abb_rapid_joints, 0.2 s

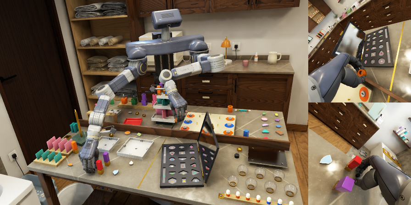R joints 48 73 -75 40 52 -49 25, 672 -518 16, 4 -2 -100, 87 -48 5, 22, tips 15 28 125, 24 64 125, 7 66 126, -10 41 62, -21 39 57. L joints -4 98 -97 79 60 -93 103, 523 -62 133, 4 1 -100, -94 -34 -4, 16, tips 15 -29 124, 24 -60 126, 5 -61 125, -10 -43 55, -22 -42 51. Torso joints 555. Base. Camera 1659 -311 752, -91 11 -40, 15 98 -9
T_ROB_R: MoveAbsJ [48.3,73.0,-74.9,39.5,52.2,-48.9,25.1], vmax, fine, tool0;
T_ROB_R: g_MoveTo 21.7;
T_ROB_R: Set_thumb [14.8,28.3,124.8];
T_ROB_R: Set_index [23.5,64.0,125.5];
T_ROB_R: Set_middle [6.5,66.1,125.5];
T_ROB_R: Set_ring [-10.0,40.9,62.3];
T_ROB_R: Set_little [-21.4,39.2,56.6];
T_ROB_L: MoveAbsJ [-3.7,97.5,-96.9,79.2,60.1,-93.5,102.8], vmax, fine, tool0;
T_ROB_L: g_MoveTo 16.4;
T_ROB_L: Set_thumb [14.9,-29.2,124.4];
T_ROB_L: Set_index [24.3,-60.4,125.8];
T_ROB_L: Set_middle [5.4,-60.8,125.1];
T_ROB_L: Set_ring [-10.1,-43.4,55.5];
T_ROB_L: Set_little [-22.1,-42.2,50.8];
Set_torso [555.3];
Set_base [0.0,0.0,0.0];

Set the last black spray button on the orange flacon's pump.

T_ROB_R: MoveAbsJ [48.6,72.9,-74.8,39.7,52.2,-48.9,24.9], vmax, fine, tool0;
T_ROB_R: g_MoveTo 6.4;
T_ROB_R: Set_thumb [14.8,36.3,124.8];
T_ROB_R: Set_index [23.5,59.0,125.5];
T_ROB_R: Set_middle [6.5,60.1,125.6];
T_ROB_R: Set_ring [-10.0,40.1,65.9];
T_ROB_R: Set_little [-20.8,39.2,59.4];
T_ROB_L: g_MoveTo 2.0;
T_ROB_L: Set_thumb [16.7,-46.4,119.0];
T_ROB_L: Set_index [21.8,-50.6,122.5];
T_ROB_L: Set_middle [5.3,-54.3,122.6];
T_ROB_L: Set_ring [-10.4,-42.8,55.6];
T_ROB_L: Set_little [-21.5,-41.7,50.9];
Set_base [-0.1,0.1,0.0];
